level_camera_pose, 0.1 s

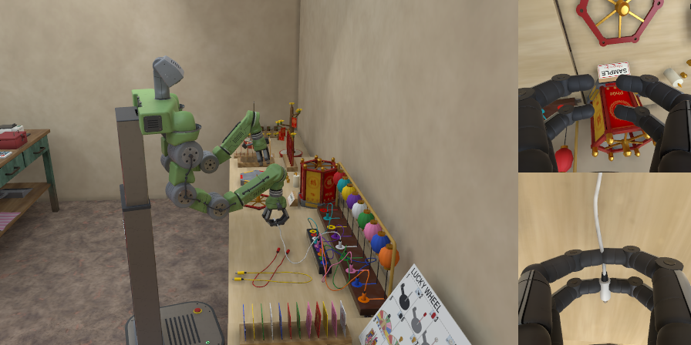R 72 960 1915, 0 100 0, -98 0 -20, 0, tips 17 -6 129, 18 3 129, -18 10 129, -18 -11 128. L 30 786 2286, 27 96 12, 2 -13 99, 21, tips 19 18 131, 18 -18 131, -18 -19 131, -18 19 131. Base. Camera 1019, 0 34 94, 100 0 0
R518740729500600500402500480000t500500500i500500500m500500500r500500500 L508697822527596512502487599021t500500500i500500500m500500500r500500500 B500500500

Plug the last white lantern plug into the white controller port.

R520731726505599490402504481000t501521483i500470471m500469474r500531474
